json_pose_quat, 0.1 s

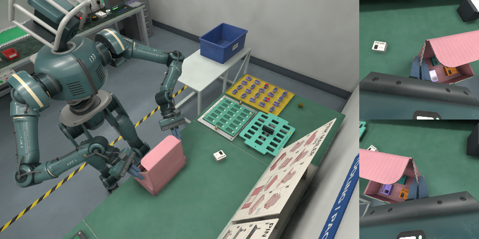R 544 -123 948, 65 25 -72, 40 -92 4, 2. L 556 102 946, 63 -30 -72, -46 -89 -3, 2. Base. Camera 974 -324 1755, -46 49 -74, 77 64 -6
{"right": {"position": [0.544, -0.123, 0.948], "rotation": [0.058, -0.907, -0.195, -0.369], "gripper": 0.002}, "left": {"position": [0.556, 0.102, 0.946], "rotation": [0.075, 0.899, -0.228, 0.367], "gripper": 0.002}, "base": [0.000, 0.000, 0.000]}

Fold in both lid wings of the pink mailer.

{"right": {"position": [0.541, -0.115, 0.947], "rotation": [0.025, -0.920, -0.091, -0.380], "gripper": 0.000}, "left": {"position": [0.552, 0.094, 0.944], "rotation": [0.041, 0.917, -0.126, 0.377], "gripper": 0.000}}
